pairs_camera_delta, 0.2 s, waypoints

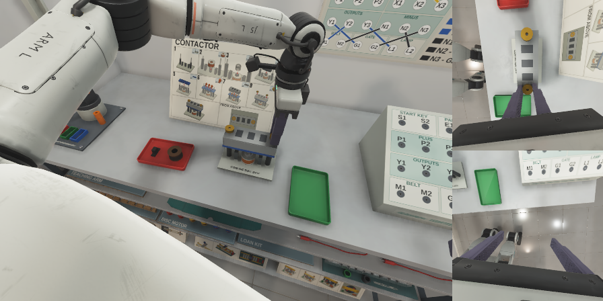R 370 155 233, 0 65 76, 87 37 -32, 128. L 137 -40 549, 0 65 76, 15 -75 64, 26. Base. Head 29 49. Camera 532, 0 -65 -76

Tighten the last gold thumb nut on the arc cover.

L: position x=+0 y=+0 z=+0 rotation rx=+0.0 ry=+15.4 rz=+17.9 grip=-26 | base forward=+0 left=+0 turn_left=+0.0 | head pan=-0.1 tilt=+0.0
